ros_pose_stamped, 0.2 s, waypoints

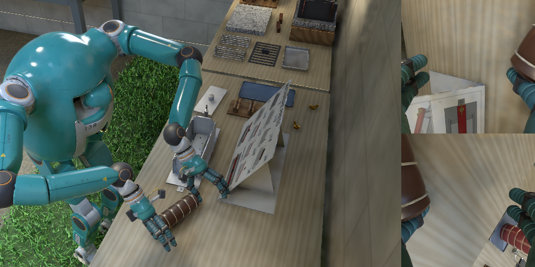R 595 -248 55, 63 -8 -78, 72 -33 61, 97, tips 0 -57 146, 12 57 147, -12 57 147. L 643 -36 69, 65 -9 -75, -76 -11 -64, 96, tips 0 57 146, 12 -56 147, -12 -56 147. Base. Camera 1001 -763 1066, -36 65 -67, 86 51 3
right_pose: {position: {x: 0.5949, y: -0.2482, z: 0.0546}, orientation: {x: 0.777, y: 0.533, z: 0.249, w: 0.223}}
right_gripper: {position: 0.0967}
right_thumb: {thumb_x: 0.0000, thumb_y: -0.0572, thumb_z: 0.1458}
right_index: {index_x: 0.0115, index_y: 0.0566, index_z: 0.1468}
right_middle: {middle_x: -0.0115, middle_y: 0.0566, middle_z: 0.1467}
left_pose: {position: {x: 0.6425, y: -0.0363, z: 0.0694}, orientation: {x: -0.686, y: 0.637, z: -0.289, w: 0.201}}
left_gripper: {position: 0.0963}
left_thumb: {thumb_x: 0.0000, thumb_y: 0.0569, thumb_z: 0.1459}
left_index: {index_x: 0.0115, index_y: -0.0565, index_z: 0.1468}
left_middle: {middle_x: -0.0115, middle_y: -0.0564, middle_z: 0.1466}
base: {forward: 0.0000, left: 0.0000, turn_left: 0.000}

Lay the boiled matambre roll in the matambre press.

right_pose: {position: {x: 0.5957, y: -0.2400, z: 0.0556}, orientation: {x: 0.780, y: 0.529, z: 0.254, w: 0.218}}
right_gripper: {position: 0.0980}
right_thumb: {thumb_x: 0.0000, thumb_y: -0.0583, thumb_z: 0.1456}
right_index: {index_x: 0.0115, index_y: 0.0569, index_z: 0.1467}
right_middle: {middle_x: -0.0115, middle_y: 0.0569, middle_z: 0.1467}
left_pose: {position: {x: 0.6408, y: -0.0442, z: 0.0695}, orientation: {x: -0.690, y: 0.631, z: -0.291, w: 0.199}}
left_gripper: {position: 0.0988}
left_thumb: {thumb_x: 0.0000, thumb_y: 0.0591, thumb_z: 0.1448}
left_index: {index_x: 0.0115, index_y: -0.0568, index_z: 0.1468}
left_middle: {middle_x: -0.0115, middle_y: -0.0567, middle_z: 0.1466}
base: {forward: 0.0002, left: -0.0001, turn_left: 0.000}
